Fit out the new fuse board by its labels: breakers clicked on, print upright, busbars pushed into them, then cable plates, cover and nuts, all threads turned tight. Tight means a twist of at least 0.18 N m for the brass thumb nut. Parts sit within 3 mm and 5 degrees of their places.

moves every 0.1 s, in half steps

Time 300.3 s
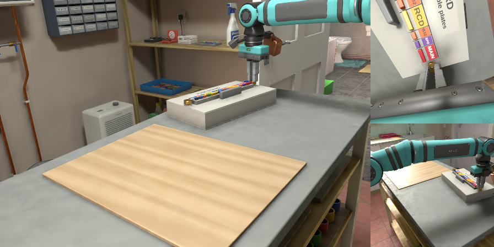C521 R561576552500600500452500588014

R498504495500632500500
R498504496499632502500
R497504498499630502500
R498504499499622502500
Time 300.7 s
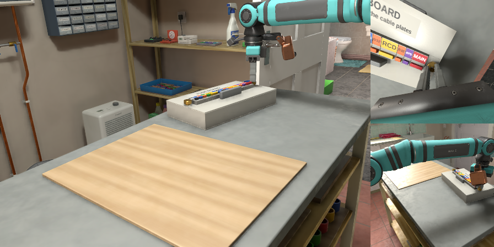C521 R561576552500600500532500595013

R497504498500584500500
R497504498
hold
hold
hold
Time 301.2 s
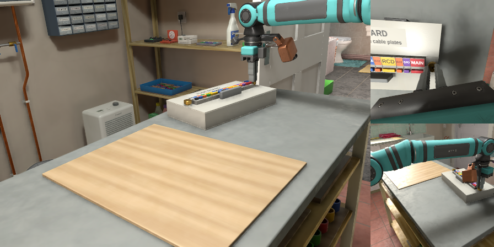C521 R561576552500600500557500582013

R498492499500500500519
R498482499500492500500
R498480499502456501500
R498480495501414503500
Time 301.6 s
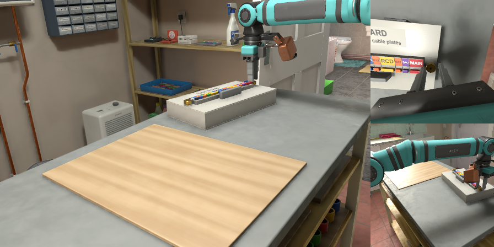C521 R561575553501600500550500587031

R499484493501384503500
R502488492499374502500
R502494497500372500500
R501498498500374500500
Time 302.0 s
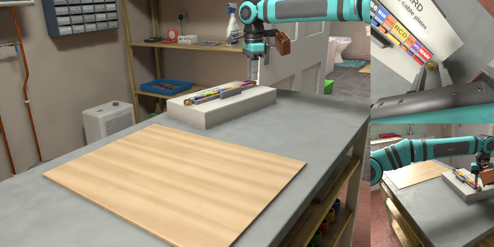C521 R560573552500600500476500597032

R501498498500374500500
R501498498500382500500
R501506498502418501500
R502514501
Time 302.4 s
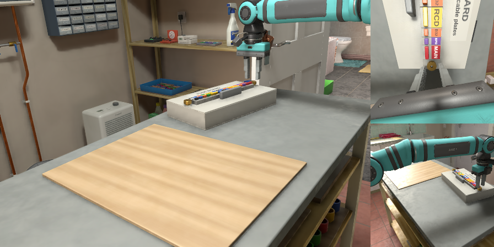C521 R561574552500600500418500557032

R503520499
R503520499500500500500
R501514498
hold
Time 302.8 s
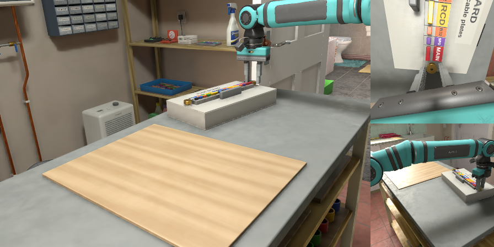C521 R561578552500600500416500554032

hold
hold
R501498498500500500487
hold
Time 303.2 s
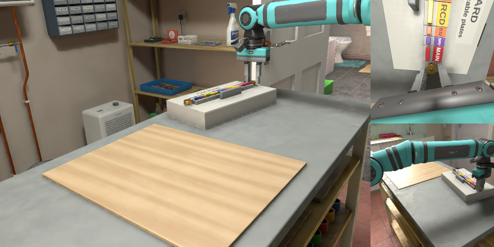C521 R561578552500600500416500554025

hold
hold
R499498497500502500500
R499498497500508500493
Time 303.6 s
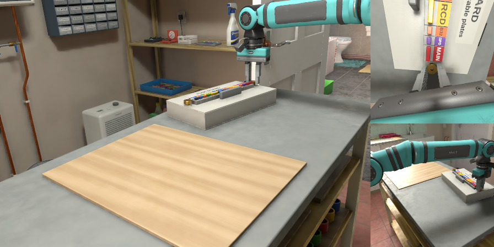C521 R561578552500600500416500554025

R499498497500516500500
R499498497502528501500
R501498498502538501500
R501498498500544500500
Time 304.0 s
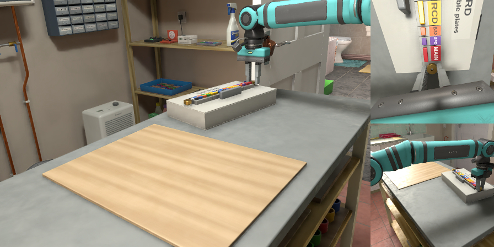C521 R561578552500600500427500568024

R501498498500546500500
R499496497500546500500
R499496497500548500500
R499496497500548500500
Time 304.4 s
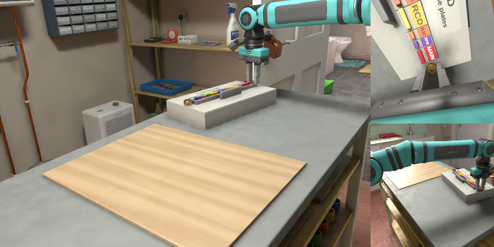C521 R561578552500600500447500585024

R499496497500546500500
R499496497500532500500
hold
hold
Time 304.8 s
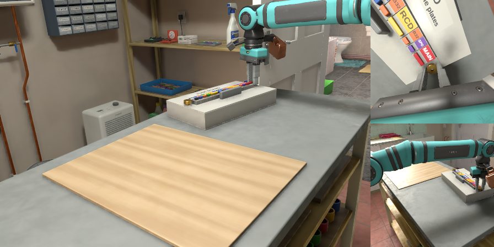C521 R561578552500600500461500592024

hold
R500496500501506503510
R500496500501504503508
R501498498
